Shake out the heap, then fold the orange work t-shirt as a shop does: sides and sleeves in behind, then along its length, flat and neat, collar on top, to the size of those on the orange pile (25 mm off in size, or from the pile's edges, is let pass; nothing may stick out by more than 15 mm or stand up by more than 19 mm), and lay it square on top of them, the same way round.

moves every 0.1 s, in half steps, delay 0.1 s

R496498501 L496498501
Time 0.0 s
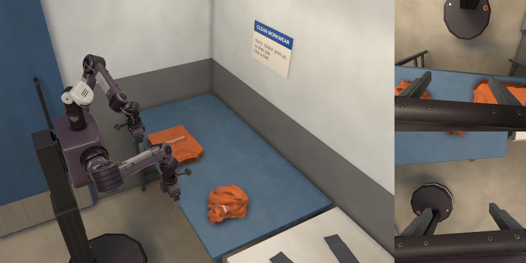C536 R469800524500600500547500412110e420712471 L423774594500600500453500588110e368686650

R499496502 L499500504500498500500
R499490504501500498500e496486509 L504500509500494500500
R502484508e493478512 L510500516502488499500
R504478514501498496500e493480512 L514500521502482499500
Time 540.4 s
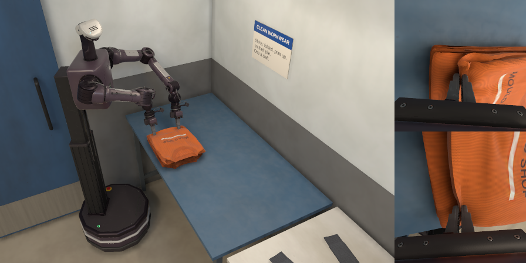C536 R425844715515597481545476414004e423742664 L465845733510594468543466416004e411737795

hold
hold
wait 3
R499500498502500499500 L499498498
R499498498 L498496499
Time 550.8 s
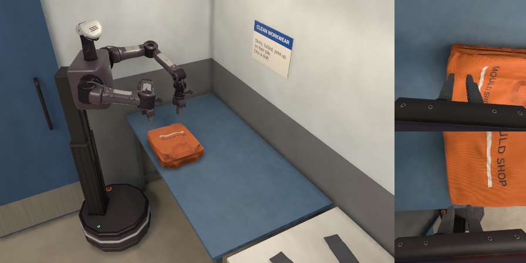C536 R421820716504599510546507411023e430732639 L466820738493600496546500411022e420721786

R509486473e504474476 L510486477499500502500
R509486473501500496500e505460478 L510486475499500504500
R507486473501502496500 L510486477e518490464
R506486476499500496500 L509486477499500502500e515488469
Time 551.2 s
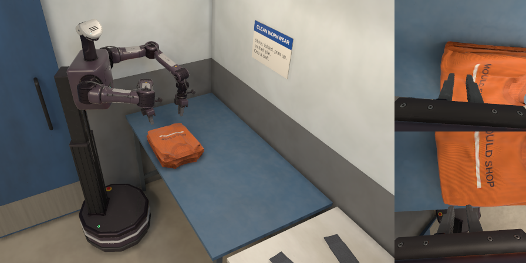C536 R424816709508599510546505411023e431727635 L470816733490599495546500411022e423721780

R505488480499500496500 L508488481499500502500e513488472
R504492484 L505490488
R503494489499500498500 L502494491
L500496494498500501500
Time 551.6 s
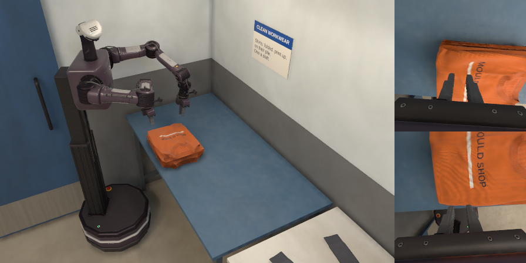C536 R425814706510599509546504411023e431724631 L472814729488599494546500411022e425718776

hold
R498500499
hold
B500500499
B504500491
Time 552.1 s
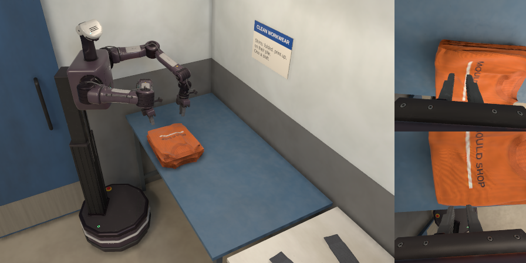C536 R425814705511599509546503411023e431724630 L472814729488599493546499411022e425718775

B510501476
B517502459
B522502446
R503500495 B526501438
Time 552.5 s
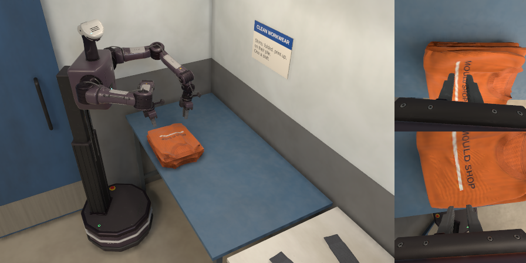C536 R429814700512599508540503408023e430724624 L478814720488599494540499408022e434718769

B527501436
B526501437
B523501443
B518501454
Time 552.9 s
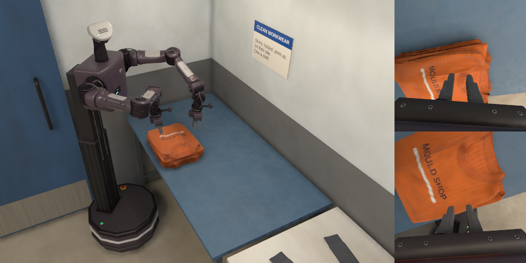C536 R443814679513599506519503402023e427724608 L494815689486599497519500402022e459718749

B512501469
B506501486
hold
L497498505500500500500
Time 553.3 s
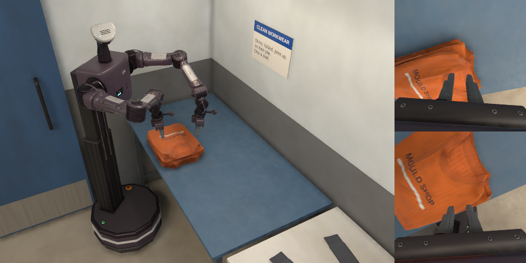C536 R445814671513599505511503401023e424724600 L498814677486599498511500401022e470718737

hold
L498500499
hold
hold
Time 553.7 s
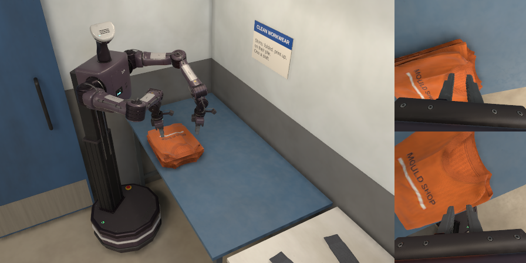C536 R445814672513599505511503401023e424724600 L497814678486599498511500401022e470718737

hold
hold
hold
R498502499500496500500 L495500505500496500500
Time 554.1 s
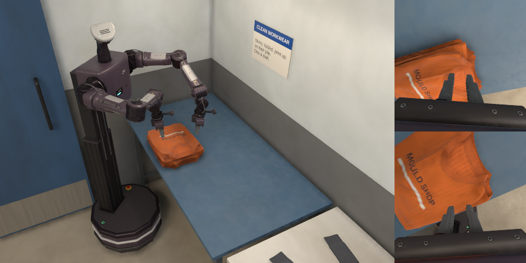C536 R445814672513599505511503401023e424724600 L497814677486599498511500401022e470718737

R497506495500492500497 L494504510500492500500
R496508493500488500500 L491510515500488500500
R496510491498484499500 L489512520500484500497
R496514491498482499500 L486514524500482500500
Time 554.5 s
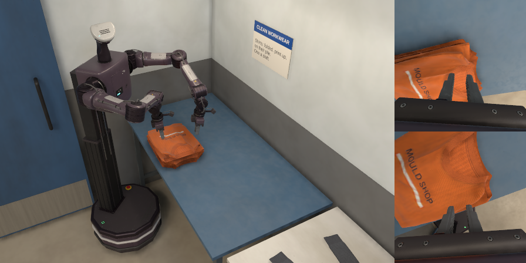C536 R445816671513599505518503402020e423724599 L496816680486599497518500402022e470719740

R497516488498480499500 L487516528500480500500
R496518486498478499500 L487516530500478500500
R495518487500478500500 L487516528500478500500
R495516489500480500500 L488514524500480500500
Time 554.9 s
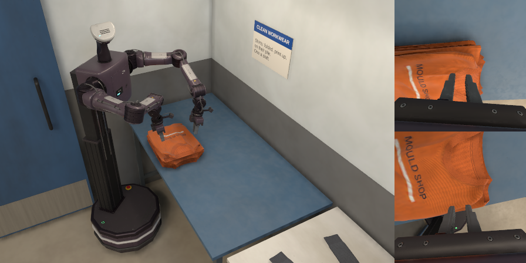C536 R445820668513599505534501406020e422725597 L494820686487599495534500406019e469721748

R496512491498482499497 L489512521500482500500
R496508493498488499500 L492510517500488500500
R497506495500492500500 L492506510500492500497
L495502505500496500497
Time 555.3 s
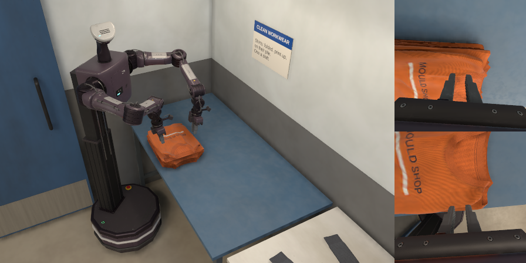C536 R444823666513599506545500411020e421726596 L492823691487599493545500411019e468724754

hold
L498498499
hold
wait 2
R499504498 L497504497
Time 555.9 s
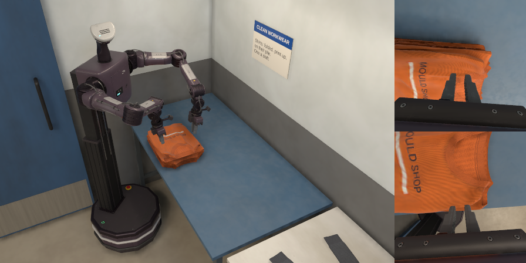C536 R444823666512599506546500411017e421726595 L492823691487599493546500411016e468724755

R501512496 L498510494
R502520493 L499518490
R506524492e501506502 L501524487
R508530492 L500530485
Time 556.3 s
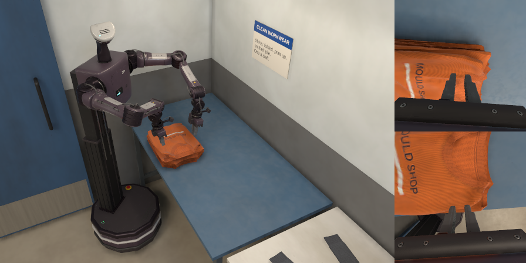C536 R445826665512599506546500411017e421728595 L493826689487599493546500411016e468725753

R508532492499498498497 L500532485
R506532490 L500532484501500498500
R504528493500500500500 L501526487
R502520493 L497520490
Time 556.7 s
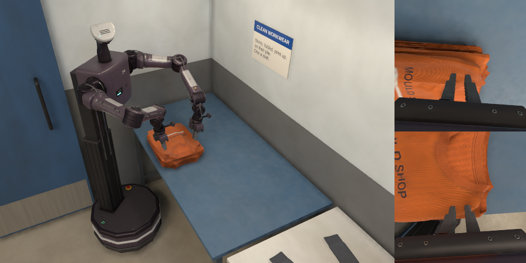C536 R447834663513599506546499411015e421730596 L493834686488599494546500411016e469730748

R501512496 L498512492
R499506498 L499504496
hold
hold
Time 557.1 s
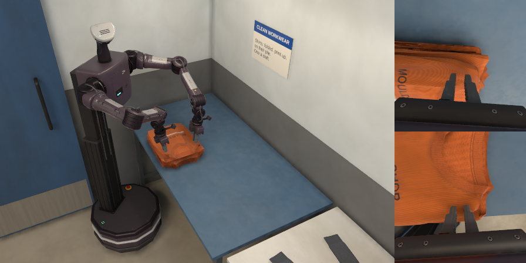C536 R448836663512599506546500411014e420732596 L494836685488599494546500411016e469731745

hold
L496500501
R498504499 L496504501
R498506501 L498506499
R498508501 L498508499
